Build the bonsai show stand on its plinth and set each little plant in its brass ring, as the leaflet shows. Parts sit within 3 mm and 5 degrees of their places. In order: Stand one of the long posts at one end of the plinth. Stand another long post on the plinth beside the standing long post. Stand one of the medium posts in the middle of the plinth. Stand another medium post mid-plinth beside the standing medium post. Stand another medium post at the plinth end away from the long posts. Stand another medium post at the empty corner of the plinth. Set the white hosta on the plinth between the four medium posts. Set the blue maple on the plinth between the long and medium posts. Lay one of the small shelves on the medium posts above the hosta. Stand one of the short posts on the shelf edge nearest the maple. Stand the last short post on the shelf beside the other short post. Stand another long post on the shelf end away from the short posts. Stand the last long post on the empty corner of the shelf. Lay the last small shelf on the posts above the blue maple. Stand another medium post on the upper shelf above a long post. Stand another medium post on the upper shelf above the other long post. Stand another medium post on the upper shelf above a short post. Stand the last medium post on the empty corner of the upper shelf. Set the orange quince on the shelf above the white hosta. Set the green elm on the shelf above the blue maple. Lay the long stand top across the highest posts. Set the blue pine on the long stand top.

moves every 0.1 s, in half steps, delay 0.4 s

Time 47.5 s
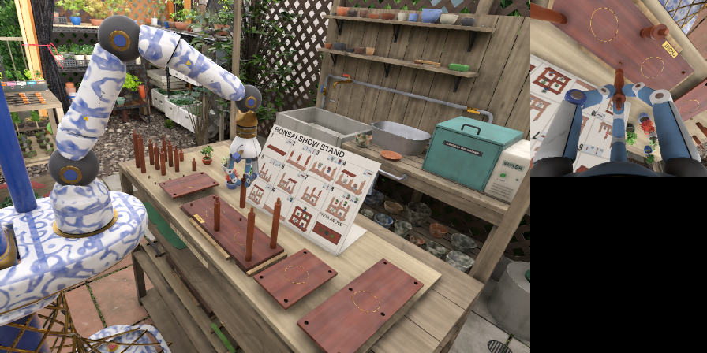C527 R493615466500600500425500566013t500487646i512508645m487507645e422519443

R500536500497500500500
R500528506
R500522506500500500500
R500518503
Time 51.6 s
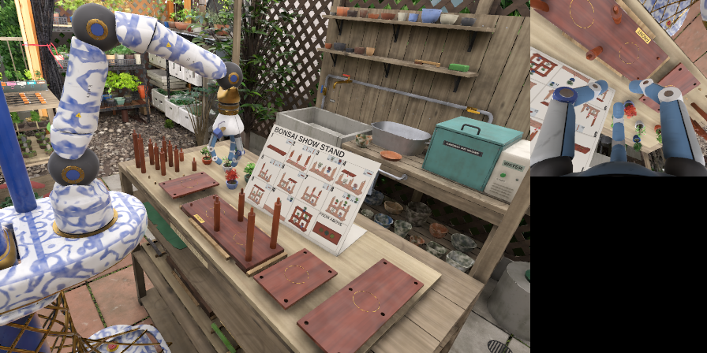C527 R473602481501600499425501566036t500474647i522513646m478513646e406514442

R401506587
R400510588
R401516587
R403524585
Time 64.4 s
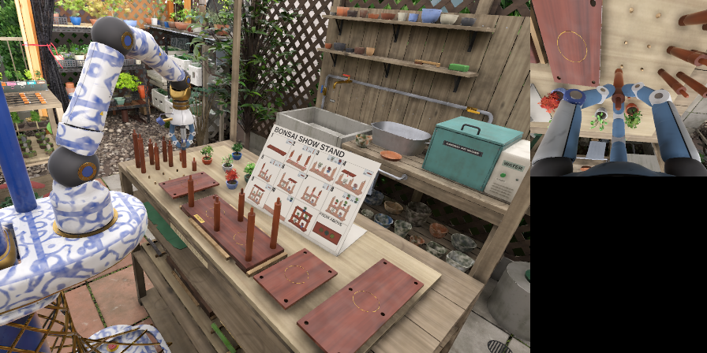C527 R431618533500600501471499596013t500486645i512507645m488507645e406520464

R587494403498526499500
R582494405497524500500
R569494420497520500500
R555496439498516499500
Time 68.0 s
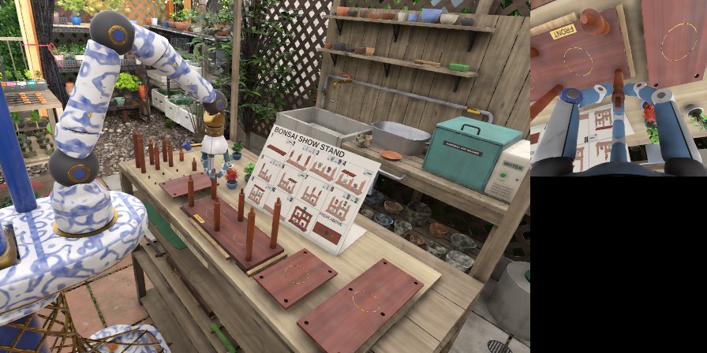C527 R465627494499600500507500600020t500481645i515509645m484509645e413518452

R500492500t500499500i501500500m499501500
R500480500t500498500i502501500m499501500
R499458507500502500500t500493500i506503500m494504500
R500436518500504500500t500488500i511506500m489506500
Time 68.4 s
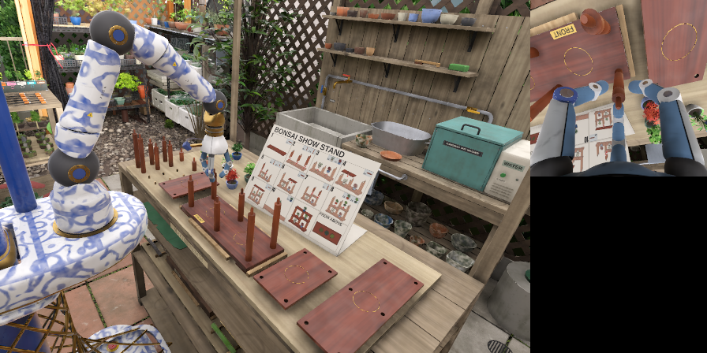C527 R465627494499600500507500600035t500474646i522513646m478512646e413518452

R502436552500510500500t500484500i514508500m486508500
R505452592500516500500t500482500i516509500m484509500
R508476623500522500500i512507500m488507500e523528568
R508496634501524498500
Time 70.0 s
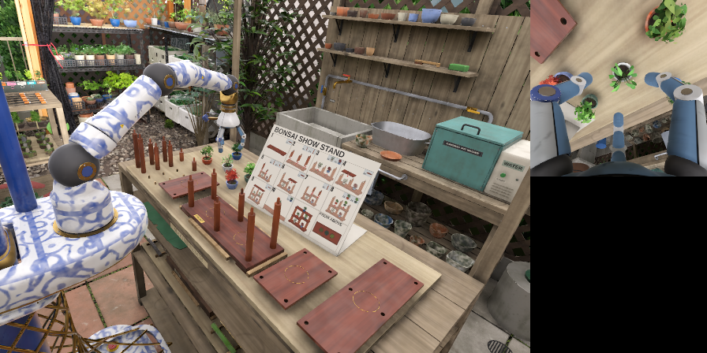C527 R467627561500600499543501590084t500450646i543525646m457525646e425552493

hold
hold
R498510499
R498522499
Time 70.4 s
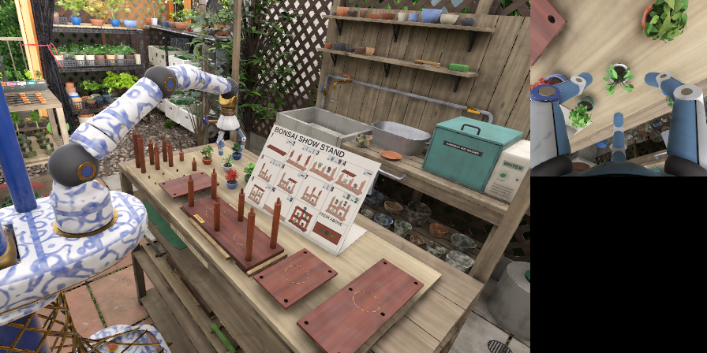C527 R468630562501600500544500590084t500450646i543525646m457525646e425553494

R497544500
R497560500t500503500i498499500m503499500
R500564500t500505500i496498500m505498500
R500558500t500508500i493496500m507496500
R500546500t500511500i490494500m510494500
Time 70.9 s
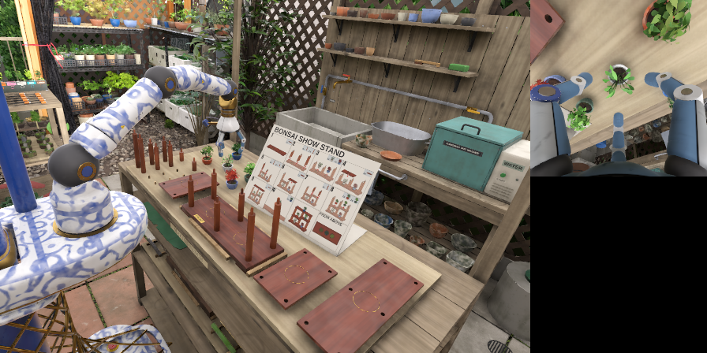C527 R467633562501600500544500590084t500450646i543525646m457525646e425554494

R500536500t500512500i490494500m510494500
R500522500t500512500i490494500m510494500
R500510500t500512500i490494500m510494500
R500504500t500502500i498499500m501499500
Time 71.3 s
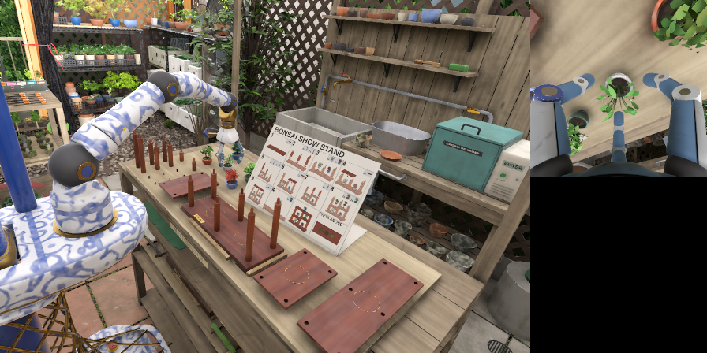C527 R467646562500600500544500590072t500456646i539522647m462522646e426558496

Rt500504499i494497499m506497499
Rt500509497i489494496m511493496
Rt500513496i485491494m515491494
Rm513492495
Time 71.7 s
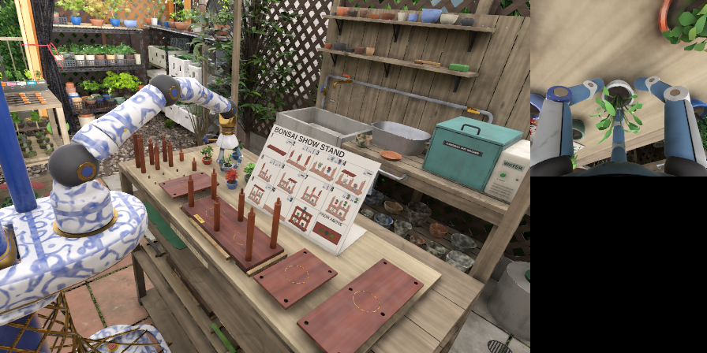C527 R467650562501600500544500590045t500471647i527515647m473516647e426559497

hold
Rt500509497
R500490497
R501478496
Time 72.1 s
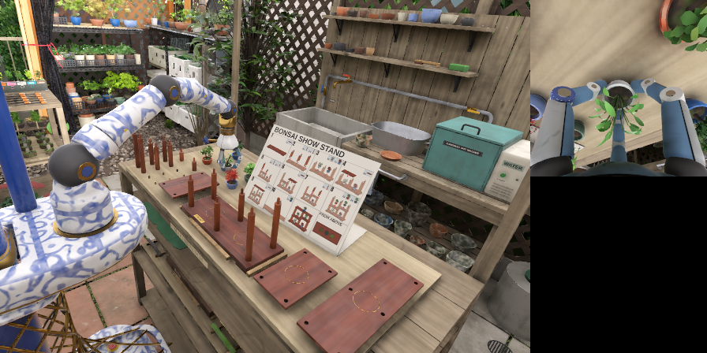C527 R467650562501600500544500590038t500473646i524514646m476514646e426559497

R510462479
R521446463
R533428441
R538414425499500502500
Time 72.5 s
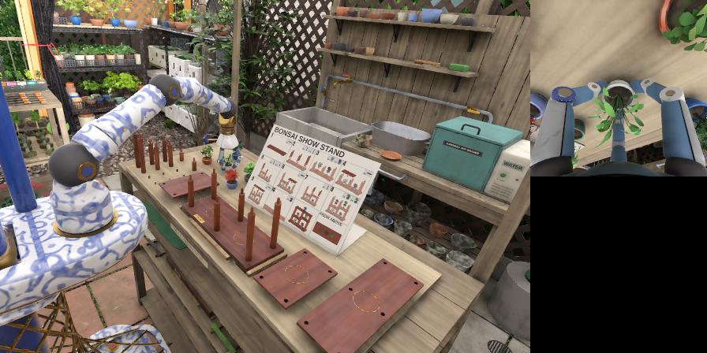C527 R467648561501600500544500590038t500473646i524513645m476514646e426558496

R540410413
R539412406
R535422398
R532432390
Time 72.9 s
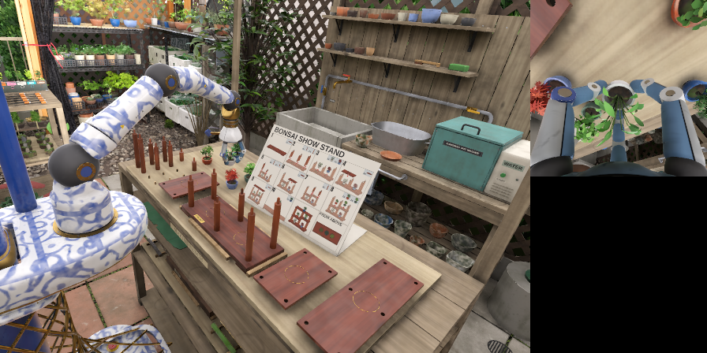C527 R473634550501600501544499590038t500473646i524513645m476514646e427547488

R527446380
R521462375
R510480369
R502498367i488494496
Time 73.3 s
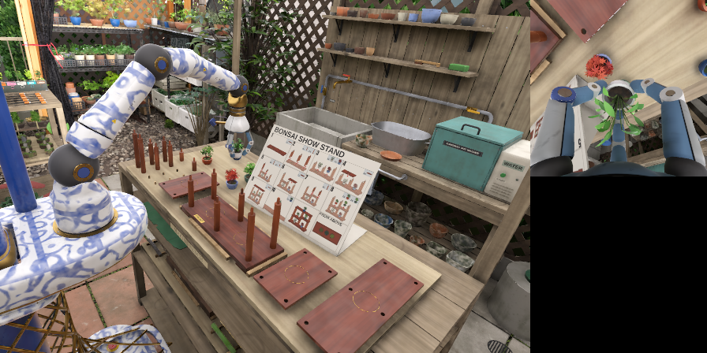C527 R481618530501600501544499590038t500473646i524513645m476514646e426533473

R489520372
R477538380499500502500
R464558389
R455570403
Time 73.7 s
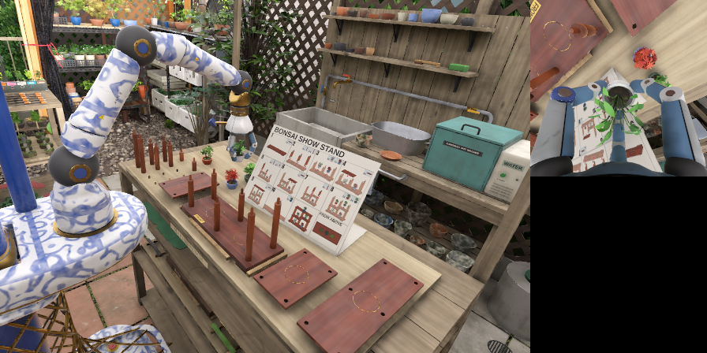C527 R483613503501600501544499590038t500473646i524513645m476514646e421523458

R450576423
R453570444
R468556467499500502500
R485540484
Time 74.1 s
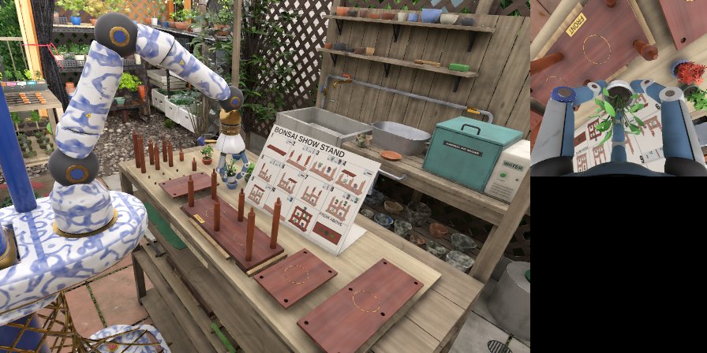C527 R477625480501600501544499590038t500473646i523514646m476514646e416518449

R495526496
R500514500
R500506500
R500500500
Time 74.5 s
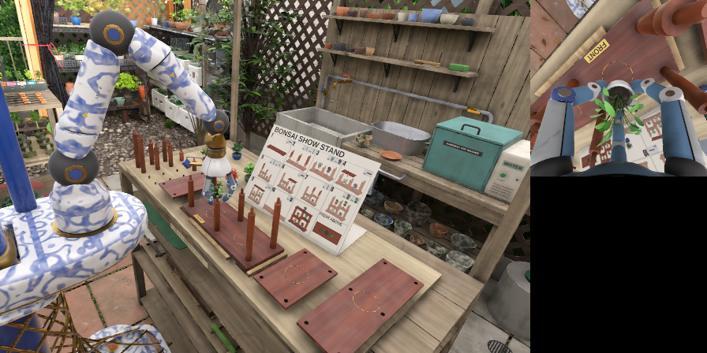C527 R470636472500600501544499590038t500473646i523514646m476514646e416517447

hold
hold
R500510500500500497500
R500520500498500496500
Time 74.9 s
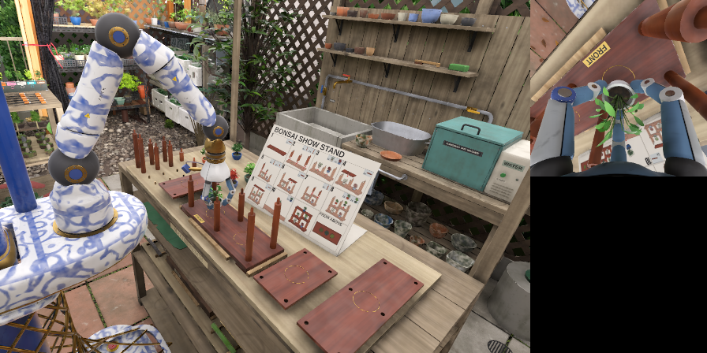C527 R470639472500600500544500590038t500473646i523514646m476514646e418518448

R500524500498500496500
R500524500498500496500
R501520498
R503512500
R500506500
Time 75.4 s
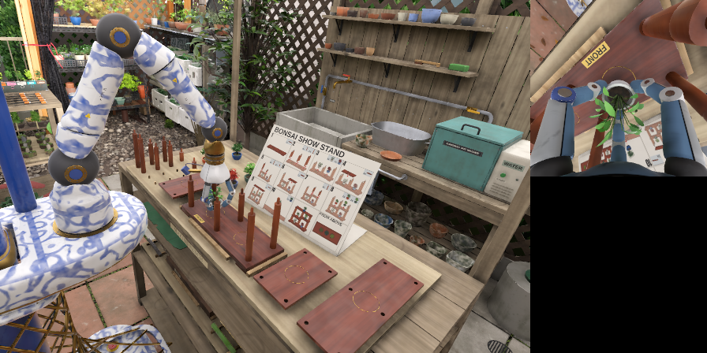C527 R470641472502600500544499590038t500473646i523514646m476514646e418519449

hold
hold
R500500500t500507497i492496497m508494497
R500498500t500503499i497498499m503498499
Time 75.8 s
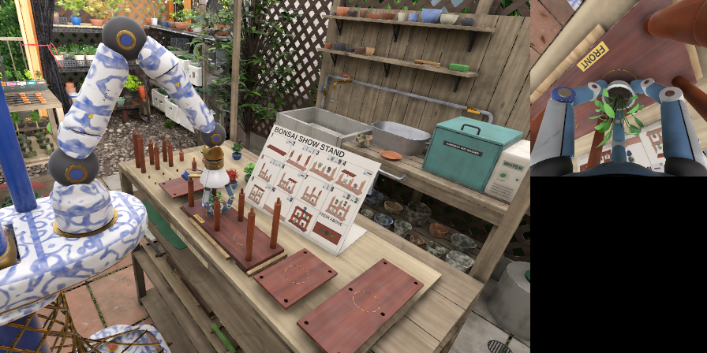C527 R470645472503600499544499590038t500473646i523513646m476514646e420520451

R500498500t500499500i501500500m500501500
Rt500499500i501501500m499501500
Rt500498500i501501500m499501500
R500498500t500498500i502501500m498501500
Rt500494500i505503500m495503500
Rt500490500i509505500m491505500
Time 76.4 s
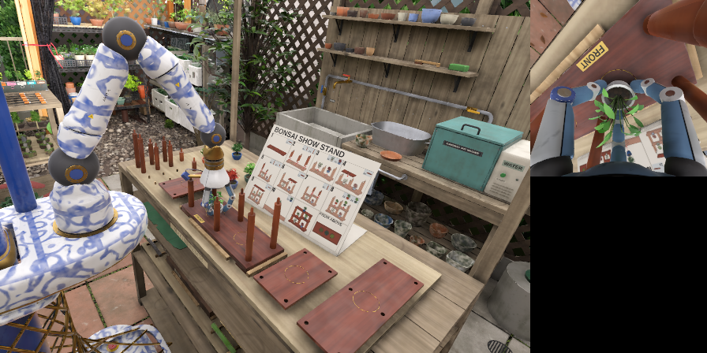C527 R470645472503600499544499590042t500471646i525514646m474515646e420520451

Rm493504500
hold
R500498500t500498500i503502500m498501500
R498490499t500493501i506504501m494503501
R498476499t500489501i510505501m491505501
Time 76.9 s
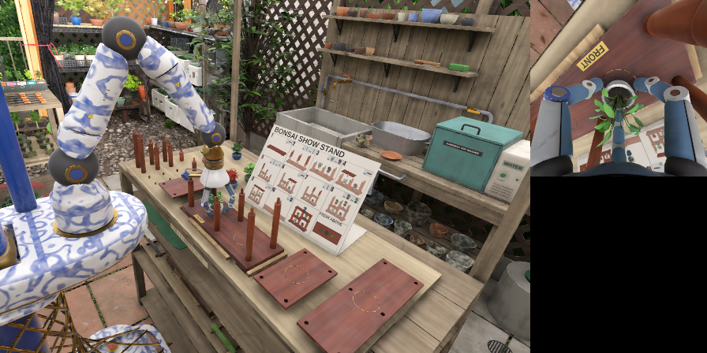C527 R470645472503600499544499590059t500462646i532518646m467519646e420520451

R500450500
R502424501t500495500m495503500
R506398505
R514386515
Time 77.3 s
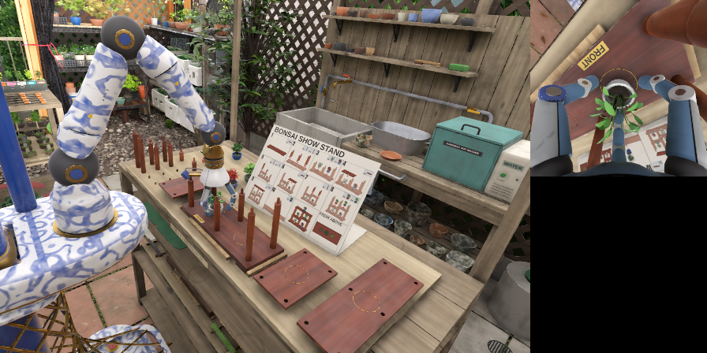C527 R470643471503600499544499590072t500455647i538522647m462522647e419519450

R530398536
R547424559500500503500
R557462584
R556496604500500503500
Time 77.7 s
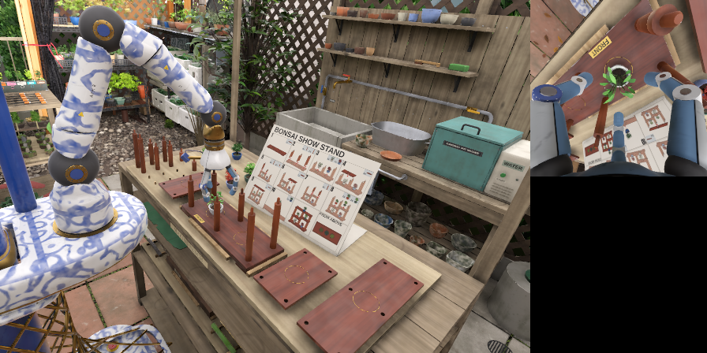C527 R471626472504600499544499590083t500450647i543524647m457525647e411516445

R533522618
R510536623502500501500
R489544623
R477548618502500501500e516540570
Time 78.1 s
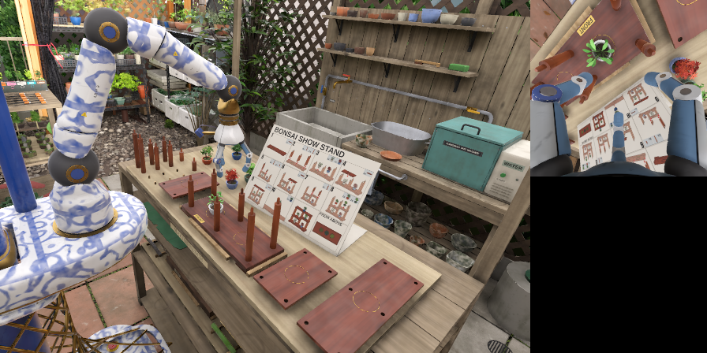C527 R481613489502600499544500590083t500450647i543524647m457525647e416518451

R473544601
R473538580503500500500
R481530550
R490526523
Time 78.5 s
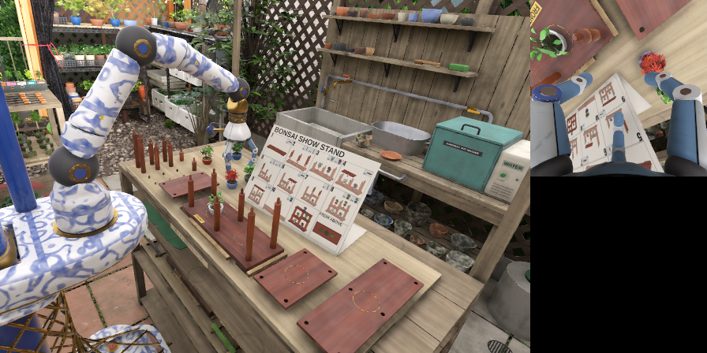C527 R481621513500600499544501590083t500450647i543524647m457525647e423527465

R498518509
R499512502
R500506500
hold
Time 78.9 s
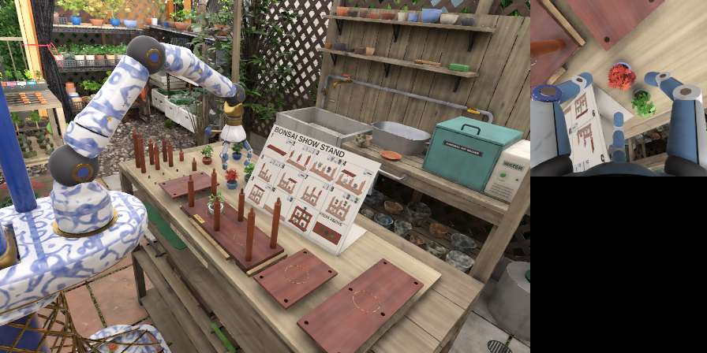C527 R477628525500600500544500590083t500450647i543524647m457525647e424532473

hold
hold
R500510500
R500524500
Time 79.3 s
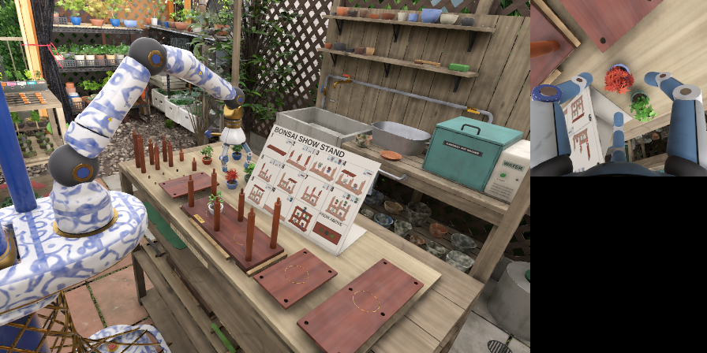C527 R477630525500600500544500590083t500450647i543524647m457525647e425532473

R500544500
R498558499t500503500i497499500m502499500
R498564499t500505500i496498500m504498500
R500560500t500507500i493497500m507496500
R500548500t500511500i490494500m510494500
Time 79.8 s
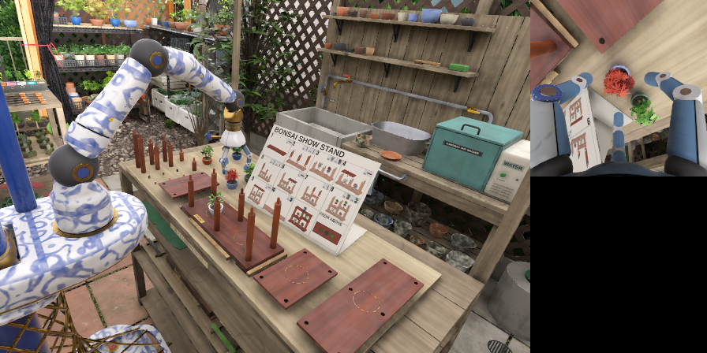C527 R477635525500600500544500590083t500450647i543524647m457525647e426534474

R500536500t500512500i489494500m511494500
R500520500t500513500i489494500m511494500
R500510500t500513500i489493500m511493500
R500504500t500504499i496497499m504497499
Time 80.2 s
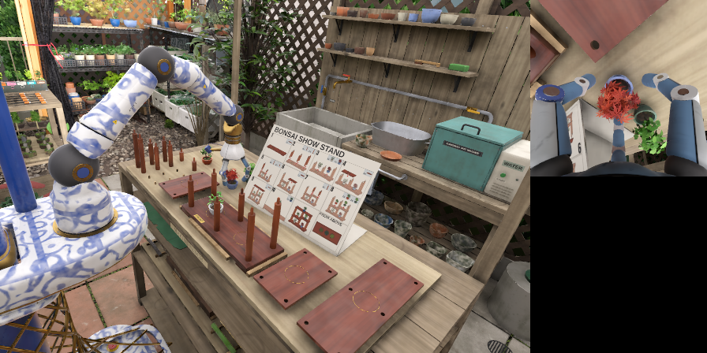C527 R477647525500600500544500590069t500458647i537521647m463521647e429539478

Rt500507498i491495497m509495497
Rt500510496i488493495m512493495
Rt500509497i490494496m510494496
Rt500509497i490494496m511494496
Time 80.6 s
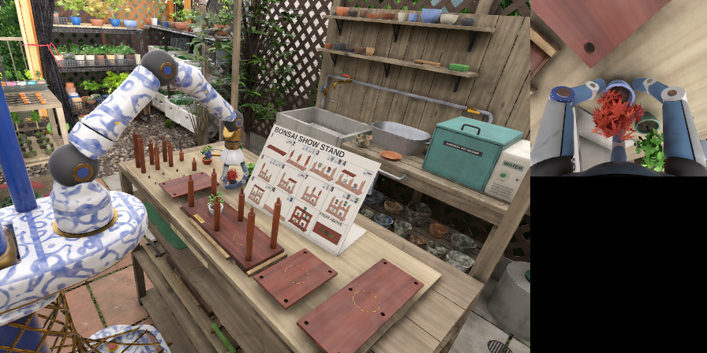C527 R477650525500600500544500590042t500472647i525514647m474515647e430540479

Ri488493495m512493495
Rt500510496
R501490498
R501476496
R503454481t500509497
R506434466
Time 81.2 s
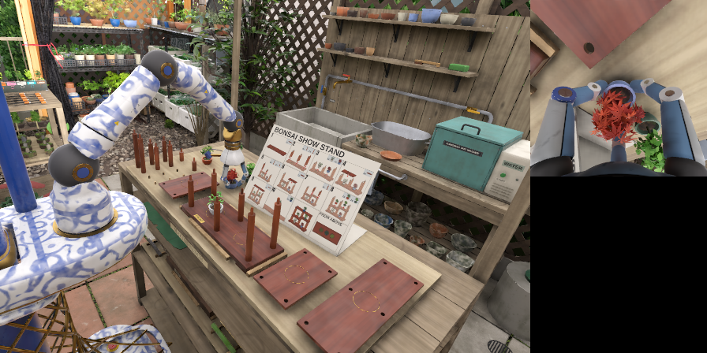C527 R477650525500600500544500590038t500473646i523513646m476514646e430540479

R512412450
R515396439499500502500
R516390432
R517388428
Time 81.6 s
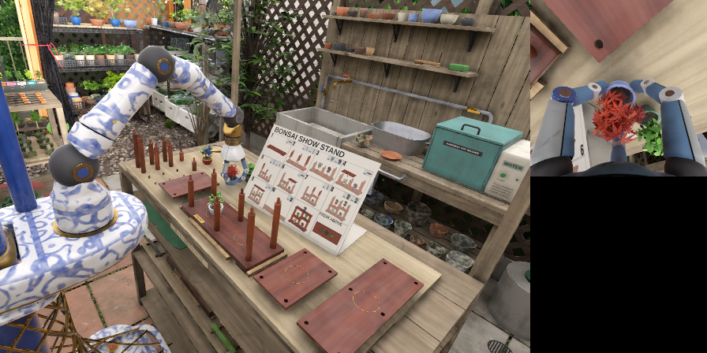C527 R477642522501600500544499590038t500474646i523513646m476514646e428535474

R519392424
R521402415
R523414403
R526430393
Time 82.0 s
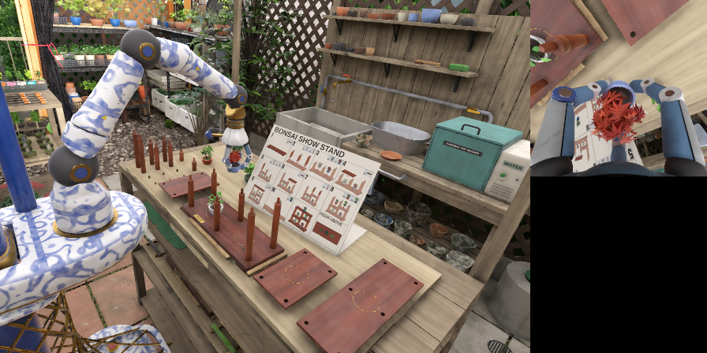C527 R481619508500600500544499590038t500474646i523513646m476514646e422525462

R528452382
R529476377
R531506376
R530532380
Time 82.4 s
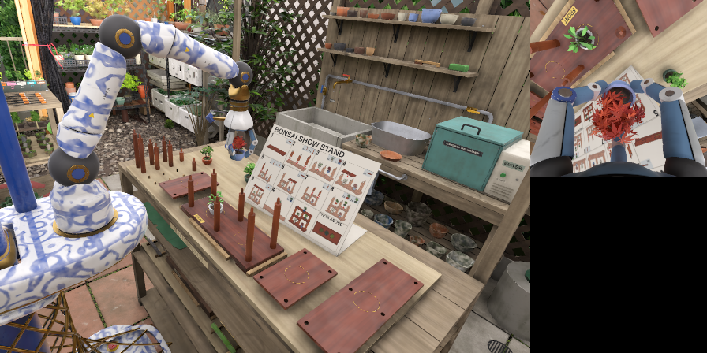C527 R486601489501600501544499590038t500474646i523513646m476514646e416518450

R526564393
R520586409
R516604427
R514612441
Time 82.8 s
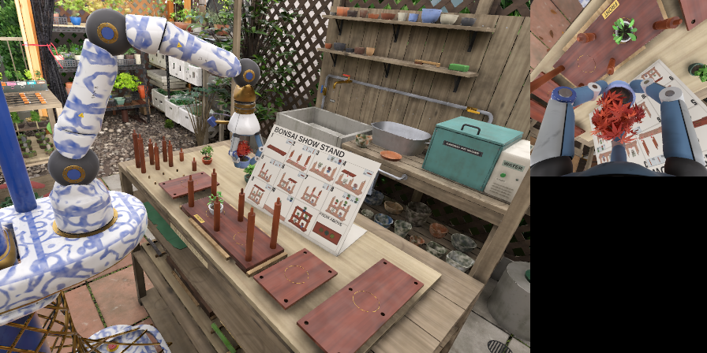C527 R492601463500600501544499590038t500474646i523513646m476514646e416517443

R511606457
R506592468
R503568481
R501544493
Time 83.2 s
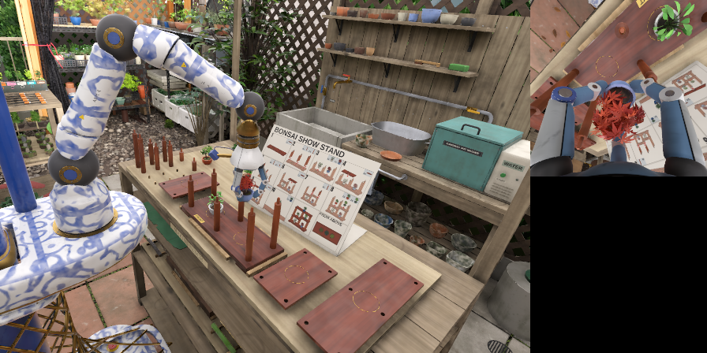C527 R496622447500600501544499590038t500474646i523513646m476514646e425520441

R501524498500500500500
R500514500
hold
hold
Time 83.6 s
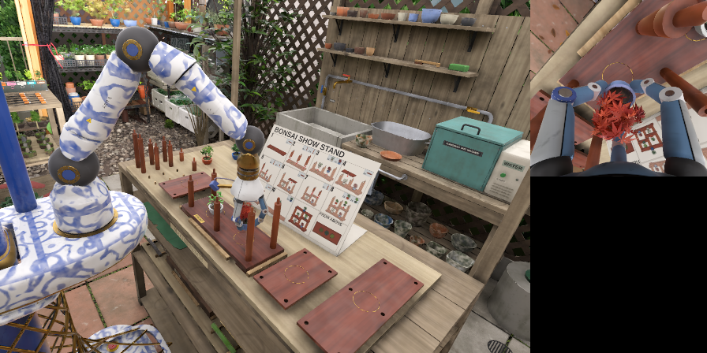C527 R497637442500600500544500590038t500474646i523513646m476514646e433525441

Ri488492495m511492496
hold
R500500500
R498510499
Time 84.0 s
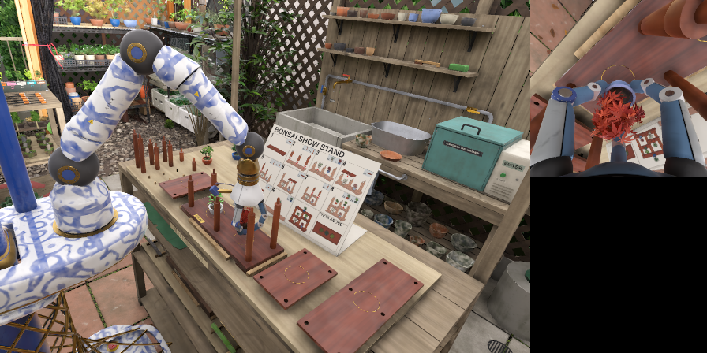C527 R497639442500600500544500590038t500474646i523513646m476514646e434525441

R498518499499500502500
R498524499
R498524499
R498518499
R500512500
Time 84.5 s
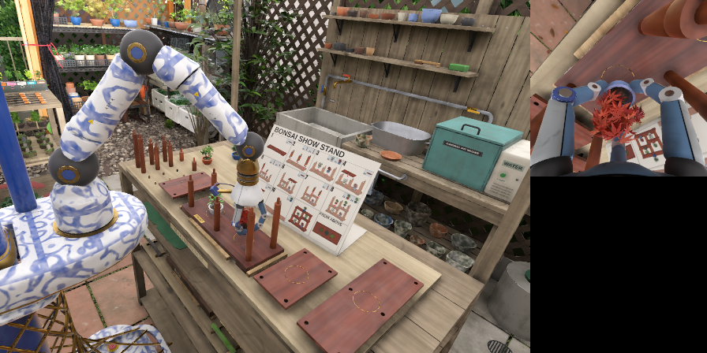C527 R497641442500600500544500590038t500473646i523513646m476513646e435526441

hold
R500502500
hold
hold
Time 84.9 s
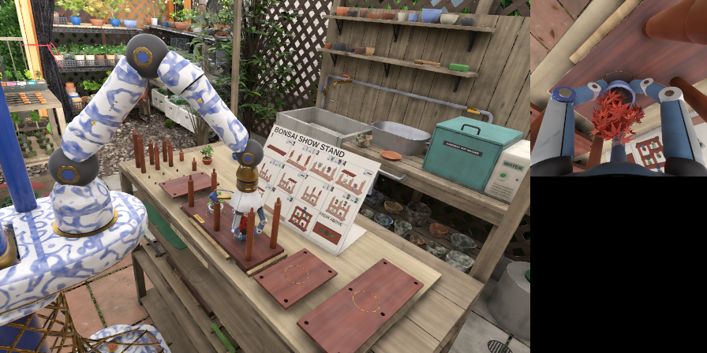C527 R497645442499600500544501590038t500473646i523513646m476513646e437528442

R500498500t500505498i494496498m506497498
R500496500t500499500i499500500m501500500
Ri501500500m499500500
Rt500499500i501501500m499501500
Rt500498500i502501500m498501500
Rt500498500i502501500m498501500
Rt500491500i507504500m493504500
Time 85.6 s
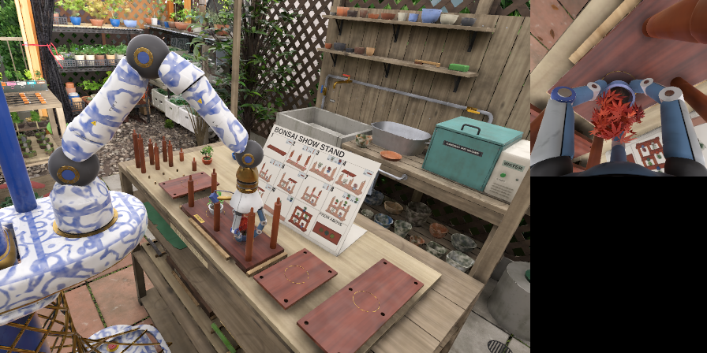C527 R496645442499600500544500590040t500472646i524513646m475513646e437528442

Rt500490500i509505500m492505500
hold
Ri504503500m496503500
R500498500t500498500i502502500m498502500
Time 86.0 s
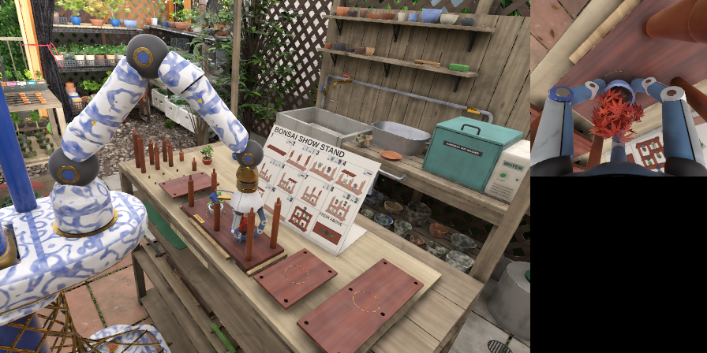C527 R497645442499600500544500590047t500468646i527515646m472515647e437528442

R500490500t500493500i506504500m494504500
R500476500t500490500i509506500m491505500
R500450500
R497426500t500499500i502501500m498501500
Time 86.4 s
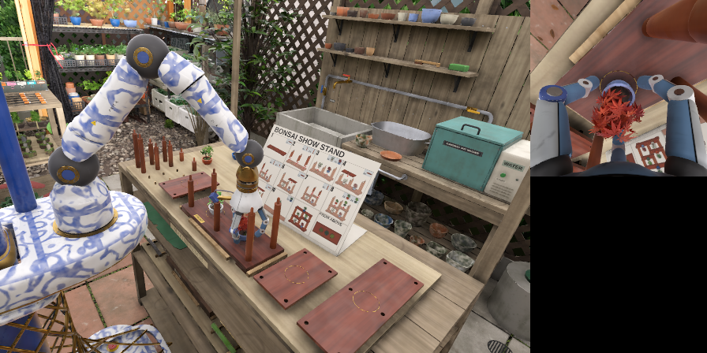C527 R497645442499600500544500590063t500460646i534519646m466520647e437528442

R489402506500502500500t500497500i504502500m496502500
R477390517500504500500t500491500i508504500m492505500
R453400536500508500500t500485500i513507500m487508500
R427422553500512500500t500483500i515509500m485509500
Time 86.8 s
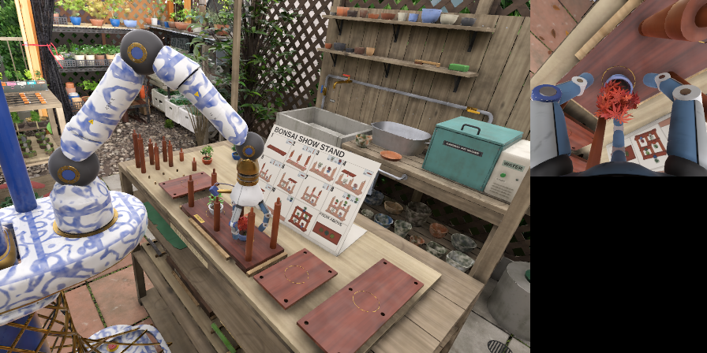C527 R496635442500600500544500590081t500451646i542524646m458524647e431524441

R408450566502514501500t500484500i516509500m484509500
R400470572500512503500t500485501i516509500m484509500
R398488575500512503500t500485500i516509498m484509498
R395496576502514501500t500486497m489506497
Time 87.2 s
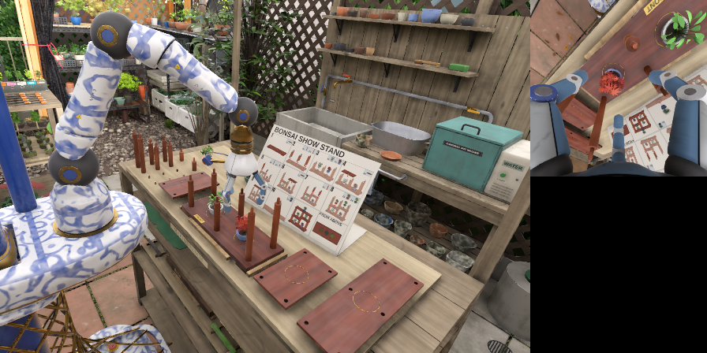C527 R487615449501600500549500587107t500438647i553531647m447531647e415516439

R394500577502514501500t500493498
R395504579502512501500t500495498
R400512582500512503500t500498499i501501499
R405520585500514503500
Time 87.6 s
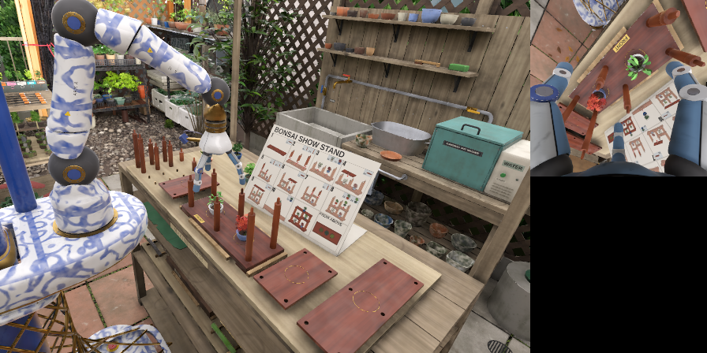C527 R466611464501600500557500582142t500418646i572541646m428542646e399512436

R417536590502516501500
R430552593503514503500
R447570595503514503500
R466580592502512501500
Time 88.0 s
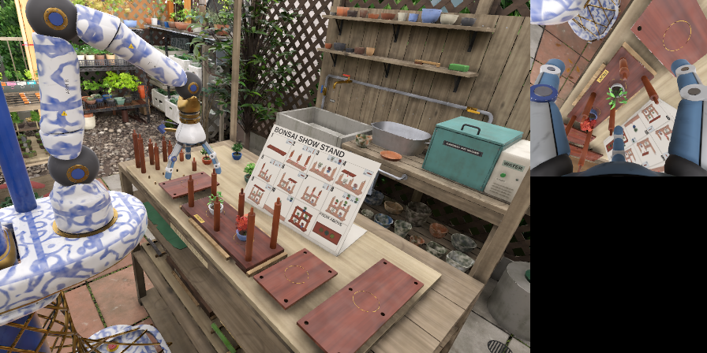C527 R446613480501600499565500576142t500414644i574543645m426543644e391511434

R482578579502510501500
R493570560503508500500
R497554537
R500538518503502500500
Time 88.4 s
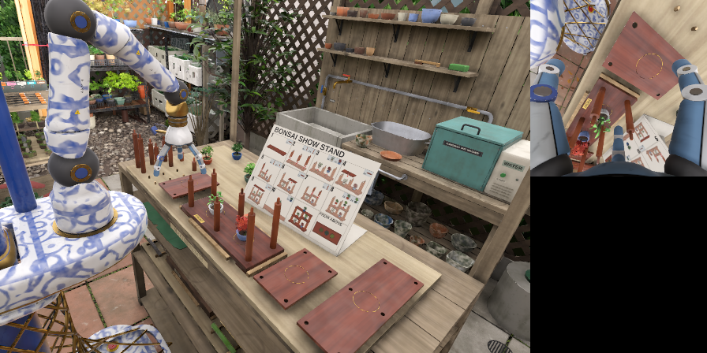C527 R434626499500600499572501569142t500414644i574543644m426543644e399513446

R500522506
R502512501
R500506500
hold
